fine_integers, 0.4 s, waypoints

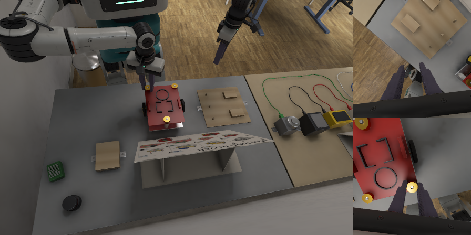R 351 -9 113, 0 0 -100, -58 -81 0, 25. L 340 331 183, 0 0 -100, 62 -78 0, 38. Base. Camera 813 -123 736, -40 25 -88, 37 93 10
35078,-862,11290,-29879,9579,5,2522,33974,33055,18321,-29623,-10336,-34,3831,0,0,0

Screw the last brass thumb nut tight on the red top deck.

35154,-928,11283,-22591,21758,-12,20,33975,33049,18327,-29623,-10337,-34,3831,-2,-2,4
